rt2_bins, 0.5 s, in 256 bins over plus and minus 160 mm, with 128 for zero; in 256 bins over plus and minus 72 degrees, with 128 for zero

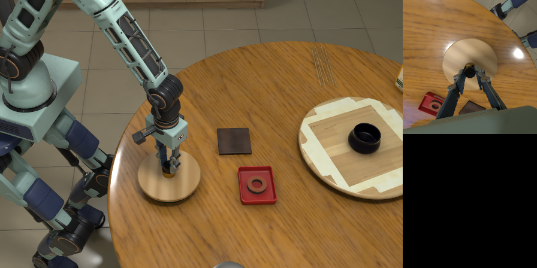R 459 -34 93, 0 0 -100, -93 36 0, 29. Base. Camera 786 -791 1224, -19 61 -77, 95 32 2

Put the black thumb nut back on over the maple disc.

0 127 129 129 128 128 30 255 128 128 128
